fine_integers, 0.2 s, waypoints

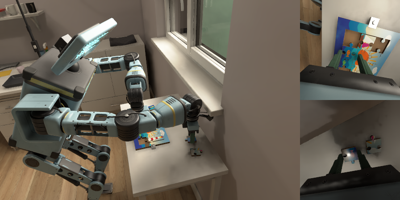R 691 -169 30, 1 -1 -100, -2 -100 1, 43. L 432 -57 34, 0 0 -100, 99 17 0, 48. Base. Camera 522 -898 743, -2 84 -54, 99 -4 -9
69057,-16942,2967,31301,-386,108,4300,43232,-5691,3400,20267,23991,-47,4802,0,0,0

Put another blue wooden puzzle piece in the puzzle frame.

69148,-16920,3567,31084,-3794,222,3559,44191,-5384,3100,20265,24009,-69,4802,-4,-19,1
